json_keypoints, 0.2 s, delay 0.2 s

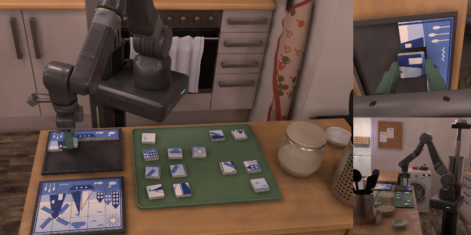R 33 -482 41, -3 5 -100, -53 84 5, 41. Base. Camera 659 -1194 825, -30 74 -60, 91 41 6
{"arm": {"points": [36.1, -487.9, 161.3, 49.1, -508.0, 39.8, 16.6, -456.5, 43.1]}, "base": [0.0, 0.0, 0.000]}

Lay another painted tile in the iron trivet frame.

{"arm": {"points": [34.3, -491.5, 149.1, 43.1, -504.8, 26.9, 13.2, -457.5, 32.5]}, "base": [-0.1, -0.1, 0.000]}
